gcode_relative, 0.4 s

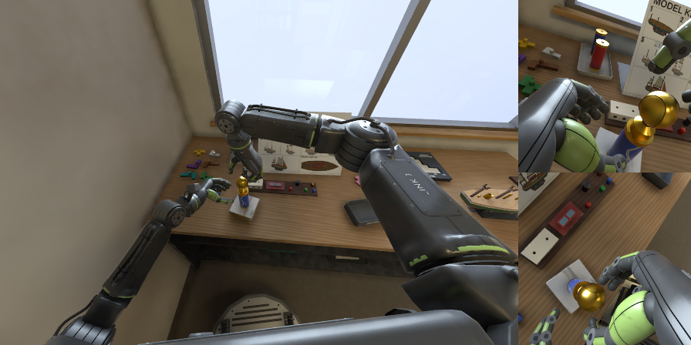R 499 18 225, 5 45 -89, -10 -89 -45, 57, tips 15 12 125, 24 83 125, 6 83 125, -10 40 66, -22 39 60. L 494 72 134, 14 -79 -59, -98 -17 -1, 56, tips 15 -11 125, 21 -83 126, 4 -81 125, -12 -82 122, -27 -85 109. Base. Head -5 48. Camera 102 -6 668, 67 -6 -74, -9 -100 0

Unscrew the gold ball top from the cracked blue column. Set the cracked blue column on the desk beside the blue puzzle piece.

T1 G91 G1 X-0.6 Y-3.9 Z-37.7 A-0.1 B-0.4 C-2.2 S56.2
T1 M100 (thumb) -0.2 -7.1 0.5
T1 M100 (index) 0.0 2.7 0.1
T1 M100 (middle) 0.5 1.6 0.1
T2 G91 G1 X3.5 Y-37.2 Z-21.7 A-0.1 B0.1 C-0.1 S34.4
T2 M100 (thumb) 0.5 -9.3 -1.0
T2 M100 (index) -0.1 7.5 -0.6
T2 M100 (middle) 0.0 3.6 -0.1
T2 M100 (little) 0.0 0.9 0.0
